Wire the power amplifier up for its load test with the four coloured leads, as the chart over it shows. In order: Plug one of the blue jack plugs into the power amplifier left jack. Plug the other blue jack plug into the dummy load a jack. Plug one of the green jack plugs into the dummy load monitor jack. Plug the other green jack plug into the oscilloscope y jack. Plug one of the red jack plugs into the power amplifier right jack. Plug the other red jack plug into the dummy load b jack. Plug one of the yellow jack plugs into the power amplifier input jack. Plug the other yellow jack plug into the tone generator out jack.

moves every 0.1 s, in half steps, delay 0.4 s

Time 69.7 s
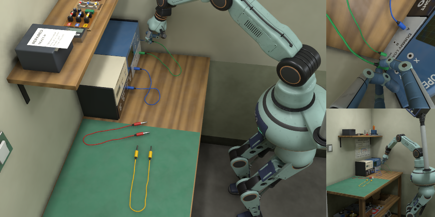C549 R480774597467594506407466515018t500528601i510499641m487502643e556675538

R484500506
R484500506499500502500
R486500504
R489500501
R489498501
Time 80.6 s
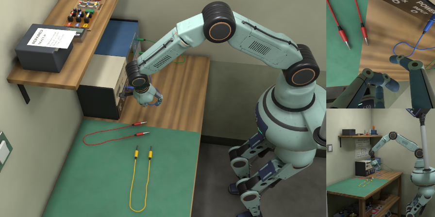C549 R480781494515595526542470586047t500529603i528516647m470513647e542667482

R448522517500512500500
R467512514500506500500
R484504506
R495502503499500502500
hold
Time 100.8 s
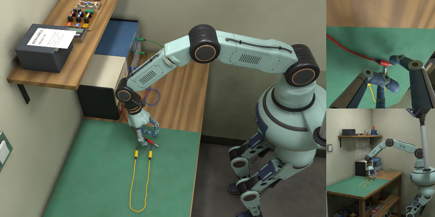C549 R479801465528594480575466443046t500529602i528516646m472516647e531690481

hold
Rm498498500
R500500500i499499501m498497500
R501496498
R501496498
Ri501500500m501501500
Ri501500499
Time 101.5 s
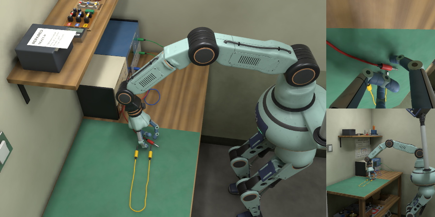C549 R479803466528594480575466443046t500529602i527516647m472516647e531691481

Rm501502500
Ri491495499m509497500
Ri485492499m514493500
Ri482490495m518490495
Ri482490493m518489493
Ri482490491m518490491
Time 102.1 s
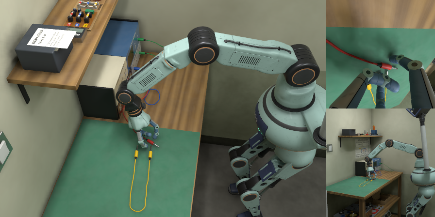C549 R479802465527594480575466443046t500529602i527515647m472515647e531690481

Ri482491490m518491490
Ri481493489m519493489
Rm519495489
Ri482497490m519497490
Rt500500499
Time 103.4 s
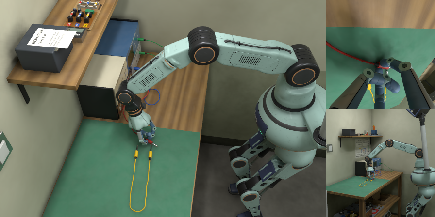C549 R479802465527594480575466443018t500529601i511501643m488501643e531690481

R505460557515538500500
R504478568516546502500
R504488574516548502500
R506490576514550502500
R504490576514552502500
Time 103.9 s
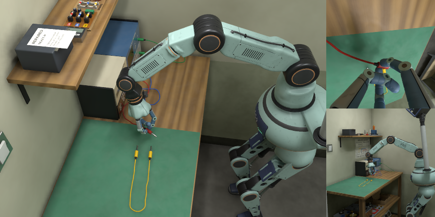C549 R479788471524595480567469432018t500529601i511500643m489501643e535680483

R504490576513552504500
R504490576511552505500
R504490574511550505500
R504492574509552505500
R504492574507550506500
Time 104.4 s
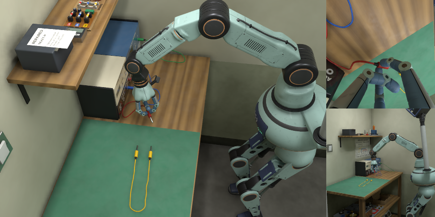C549 R480785491513598485528482406018t500529601i511500643m489501643e540671491

R504490576507550506500
R506490574507552506500
R506492574506552508500
R506492576504552509500
R504494574502552509500
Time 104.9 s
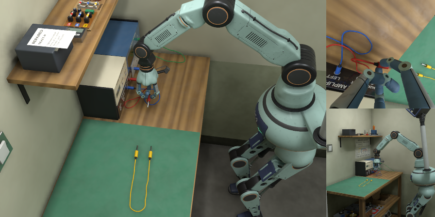C549 R481782512502599489481490402018t500529601i511500643m489501643e544665500

R504494576502552509500
R504496576500552508500
R506498574499552510500
R506500574497552512500
R506502576497552512500
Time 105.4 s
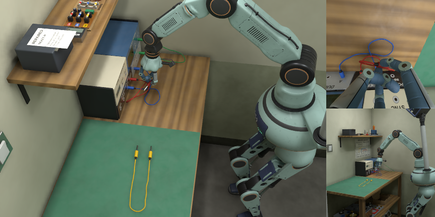C549 R482780533490599495437490423018t500529601i511500643m489501643e549662508

R504506576497550512500
R504512576494550513500
R504518574492550514500
R505528572492548514500
R501536571492546512500
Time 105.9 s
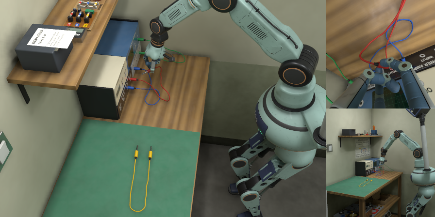C549 R483780553479598500410481462018t500529601i511500643m489501643e552662517

R490548557493536510500
R480552540495524509500
R479542523498514506500
R483526508499504502500
R492512500
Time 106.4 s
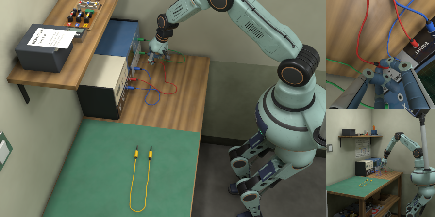C549 R483787573469595505405468507018t500529601i511500643m489501643e553669528

hold
hold
R499500510
R496502522
R496502528
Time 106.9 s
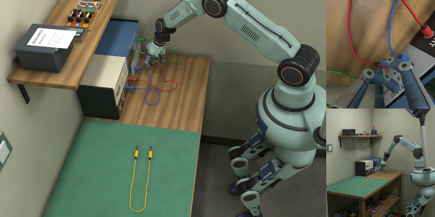C549 R479795578466594506407466516018t500529601i511500643m489501643e549678532

R497500526
R493498517
R488500507
R485500502
R485500502
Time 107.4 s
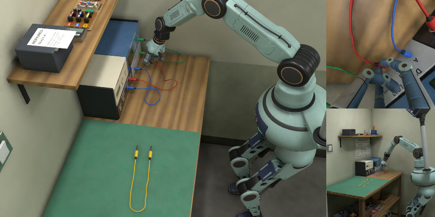C549 R478796583466594505407466515018t500529601i511500643m489501643e549681535

R485500500
R482500499
R483500501
R487500503
R489500501
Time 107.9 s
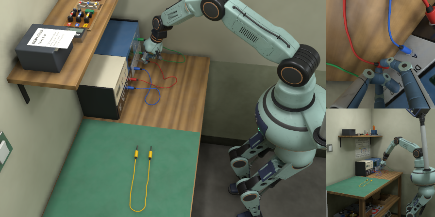C549 R475796584466594505407466516018t500529601i511500643m489501643e549683535

R489500501
R489500501
R489500501
R489500501
R489500501
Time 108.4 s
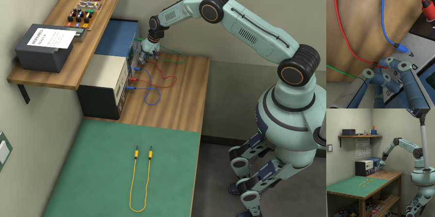C549 R472796584466594505407466516018t500529601i511498642m489499642e547686535

R492500500
R494500500
R491500502
hold
R498500499
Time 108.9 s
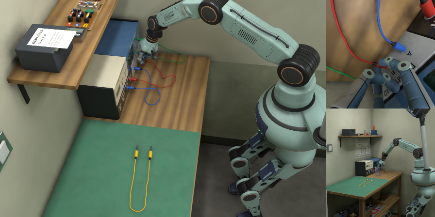C549 R470796584466594506407466515018t500529601i511497642m489497642e547688535

R505500497
R504500499
hold
R502500501
hold
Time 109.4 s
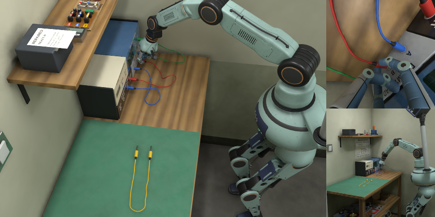C549 R469796584466594506407466515018t500529601i511497642m489497642e546688535

Ri502503499m499503498
Ri510505499m490505499
Ri510505498m489505498
Ri510505498m489505498
Rt500500501i508508503m493507503
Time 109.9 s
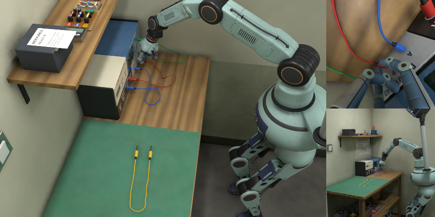C549 R470796584466594506407466515018t500529601i511499643m489499643e547687535

Ri502507505m499506505
Ri498505505m503505505
Ri497502503
Ri497501501m503501501
hold
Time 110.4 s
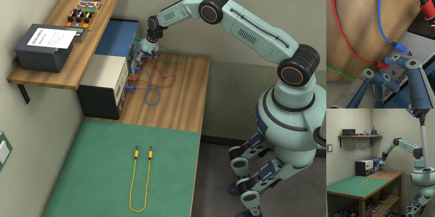C549 R470796584466594506407466515036t500529602i523507642m477507642e547687535

Rm500500501
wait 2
R518506497
R533510495i500500501
R526508497
hold
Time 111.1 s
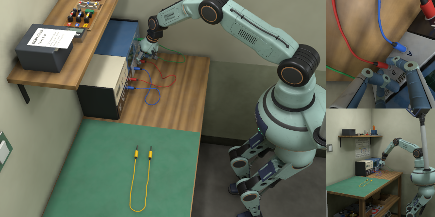C549 R470796584466594506407466515034t500529602i520511646m480511647e547687535

hold
hold
Ri486492497m514493498
Ri481489491m519490492
Ri481489490m519490490
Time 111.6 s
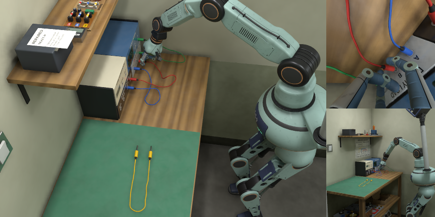C549 R475797584466594506407466515034t500529602i520511647m480511647e548684535

Ri480490486m520489486
Ri479492485m520491485
Ri479494485m521493485
Ri480495486m521495485
Rt500500499
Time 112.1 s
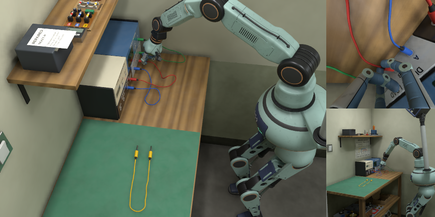C549 R475797584466594506407466515016t500529602i509503643m491503643e548685535

R504498499
hold
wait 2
R494500500
R484498504
R478498504
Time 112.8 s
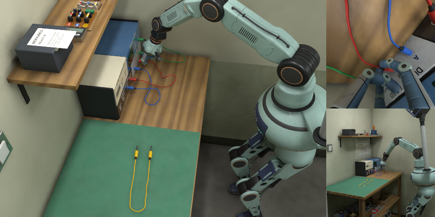C549 R474797584466594506407466515015t500529601i508501642m491501642e548685535

R472498505
R467498505
R465496507
R463496504
R465496505
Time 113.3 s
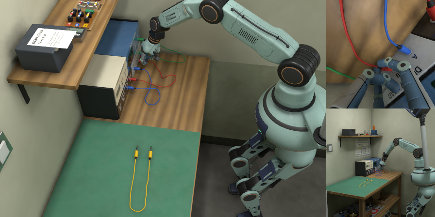C549 R471797584467594505407466516018t500529601i509492638m492493638e547688536

R474496505t500500501
R485496502t500500501
R500496500t500499498
R513496497t500498496
R519496497t500499500m521506490
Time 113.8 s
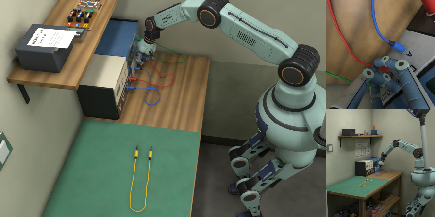C549 R467798585467594505407466516023t500528601i509488636m492488636e545692536

R518496497
R511496499
R506498500
hold
hold
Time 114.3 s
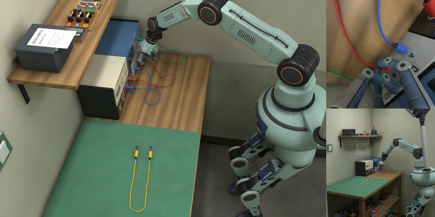C549 R470797584466594506407465515014t500527599i508496640m491496640e546689535

Rt500501501i500502500m501502499
Ri510506499m490505499
Ri510505499m490505499
Rt500500501i510505498m489504498
Ri514510503m486510503
Ri512511505m487512505
Rt500500499i508509506m492510506
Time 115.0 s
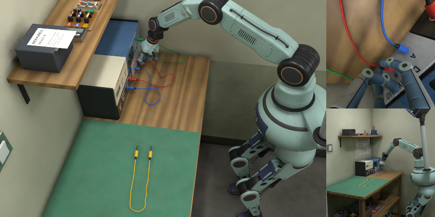C549 R471797584466594506407466515017t500528602i511501641m490501641e547688535

Ri502505504
Rm500502502
Ri499501501
Rt500500501
hold
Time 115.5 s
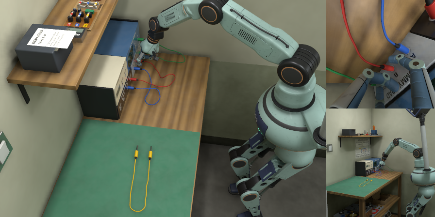C549 R471797584466594506407466515045t500528602i528513644m472514644e547688535

R500498500
R504488499
R509478496500502500500
R515466483499506498500
R520456466499512498500
R524464436497522495500
R525478411495532495500
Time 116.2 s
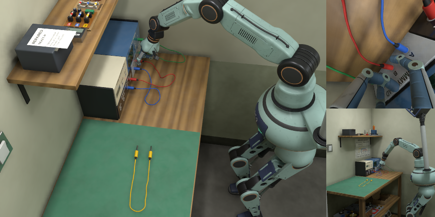C549 R472795584466594506407466516046t500528602i528516647m472516646e547686535

R523484396495538495500
R524486392496540493500
R522488392496540493500
R520488391495542495500
R516490390497542495500
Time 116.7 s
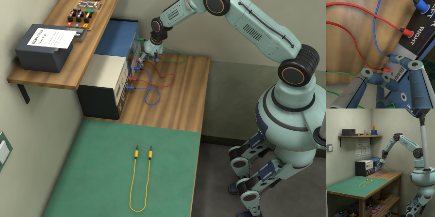C549 R478787569470595510411469535046t500528602i528516647m472516646e549672526

R510494389497540495500
R505496387497538497500
R498498387499538498500
R492500386501538498500
R488502387501536498500
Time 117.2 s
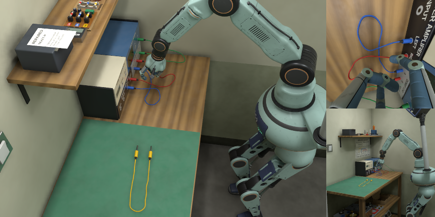C549 R483784539480596517429474565046t500528602i528516647m472516646e550660508

R484506387501534498500
R480508386501534498500
R476508385502532501500
R473510389502530501500
R471510388502530501500
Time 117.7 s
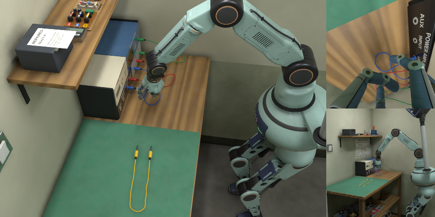C549 R482784508489597523455474585046t500528602i528516647m472516646e548658490

R470510386504530501500
R470510386504530501500
R472512386504530501500
R472512391503528503500
R474510401505526504500
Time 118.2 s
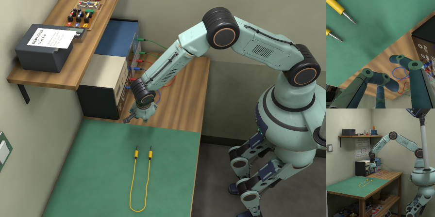C549 R475786478496596529481471594046t500528603i528516647m472516646e543667474

R481506426504520501500
R490506456502510501500
R493502479499504502500
hold
hold
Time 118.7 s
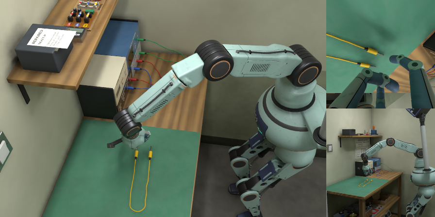C549 R468789447504594534509466594046t500528602i528516647m472516646e537688455

R499500502500500500500
hold
R500504500
R501524498500496500500
R501546496500494500500
R501556496500494500500
R499552496
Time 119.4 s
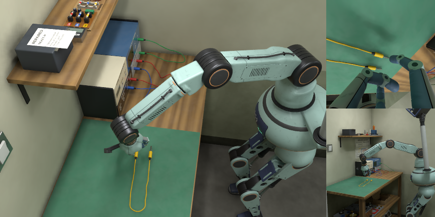C549 R467789445504594534511466593046t500528602i528516647m472516646e537691453

R501540498500498500500
R500524500
R500510500
Rm501500500
Rm502500501
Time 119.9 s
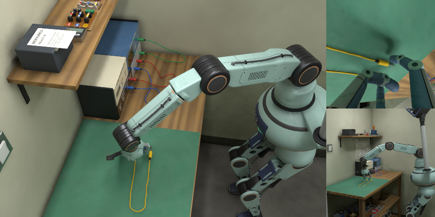C549 R467801444503594534507466594046t500528602i528516647m472516646e535699452

hold
R500502500i499499500m503499501
R500500500
R498496499
R498496499m502498500
Rm500499500
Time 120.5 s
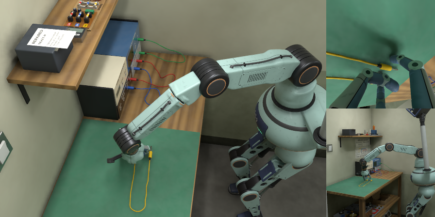C549 R467803444503594534507466594046t500528602i528516647m472516647e535700452

Ri501500500m498500499
hold
Ri491495500m509495500
Ri485492499m515491498
Ri482490495m518490495
Ri481489492m519490492
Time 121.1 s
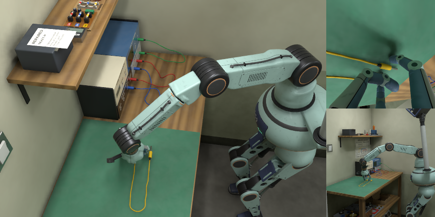C549 R467802443503594534507466594044t500528602i527516647m473515647e535699452

Ri482490491m518490491
Ri482491489m518491489
Ri480493488m519494488
Ri481495489m519496489
Ri481497489m519498490
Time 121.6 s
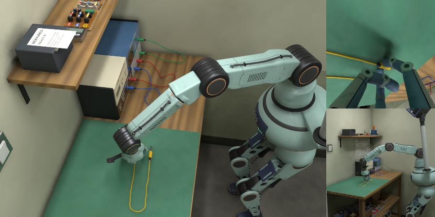C549 R467802444503594534507466594020t500528602i512505644m489504643e535699452

hold
Rt500500499
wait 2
R500488500
R500470500
R500446506500496500500
R502436515498490499500
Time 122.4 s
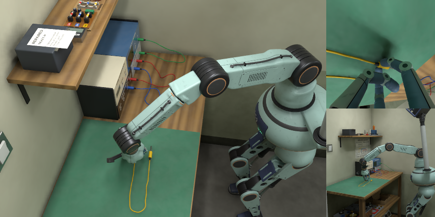C549 R467802444503594534507466594018t500528602i512501643m489501643e535699452

R504448538494476498500
R507470564493462496500
R508486577493454496500
R506496581492450498500
R506500581494450500500
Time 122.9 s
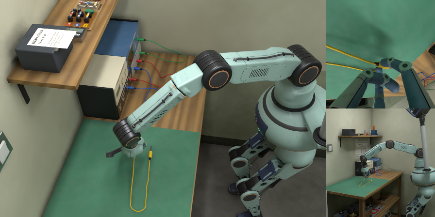C549 R467792445501594534503466594018t500528602i512501643m489501643e537690453

R508500583496448501500
R508500581498448499500
R508500581499448502500
R506500581499450504500
R506500583501450504500
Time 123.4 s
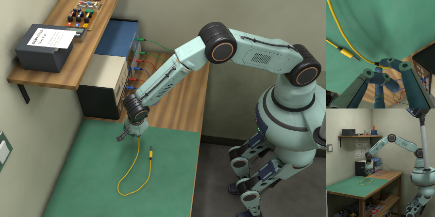C549 R469788465491596525463473589018t500528601i512501643m489501643e540673466

R506500581503450503500
R508500581503448505500
R507502579505448505500
R505506578506450508500
R492520566506460508500
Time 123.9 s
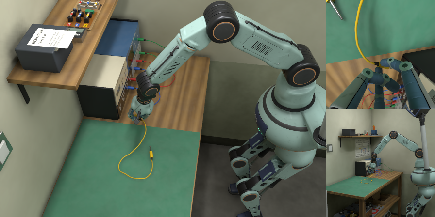C549 R470788486479596516426473562018t500528602i512501643m489501643e544664480

R481532553505470505500
R479532530504482501500
R485524510502494501500
R492512500
hold
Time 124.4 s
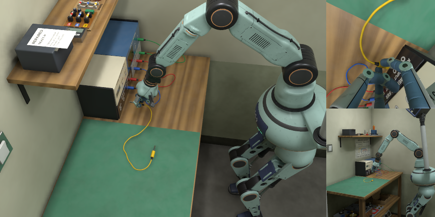C549 R471790507468594507409467523018t500528601i512501643m489501643e545663493

hold
hold
R499502510
R500502523
R499502527
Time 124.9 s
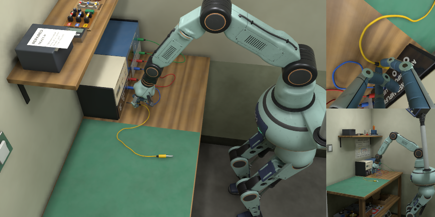C549 R467795511466594506407466516018t500528602i512501643m489501643e542668496

R497502526
R493502517
R490500506
R487500503
R485500502
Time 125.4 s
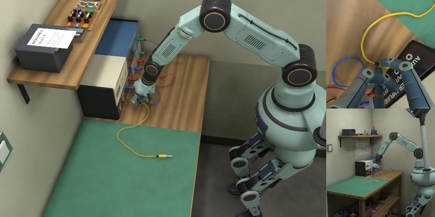C549 R467796514466594506407466516018t500528601i512501643m489501643e542669498

R484498504
R482498505
R484498504
R487500503
R489500501
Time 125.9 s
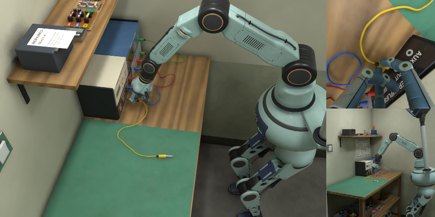C549 R464796517466594506407466516018t500528602i512501643m489501643e541671500

R491500502
R489500501
R489500501
R489500503
R489500503
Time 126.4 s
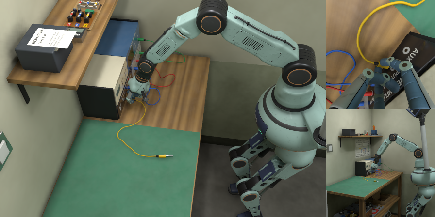C549 R461796518467594506407466516018t500528601i512499643m490499642e539673500

R491500502
R492498500
R491500502
hold
R500500500
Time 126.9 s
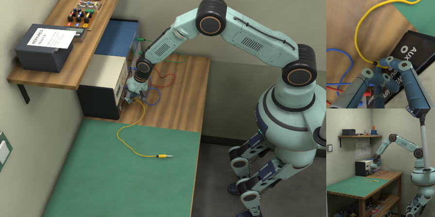C549 R459796518467594506407466516018t500528602i512498642m490497642e539674500

R504500499
R504500499
hold
hold
Rt500500501i500503498m498503500
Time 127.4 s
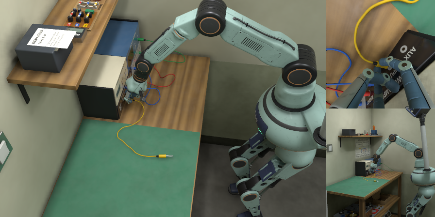C549 R459796518467594506407466516018t500528601i512498642m490497642e539674500

Ri510506499m490506499
hold
Ri510505498m490506498
Rt500500499i507507502m492508503
Ri501506504m497506504
Ri498504505m500505505
